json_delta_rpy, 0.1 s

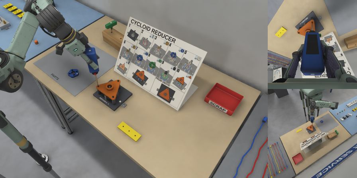R 508 -294 226, 35 -26 -90, 60 80 1, 41. Base. Camera 131 -858 831, 47 43 -77, 65 -76 -2

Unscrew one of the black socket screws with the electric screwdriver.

{"arm": {"position": {"x": -0.6, "y": 0.8, "z": 2.5}, "grip": 0.27}}
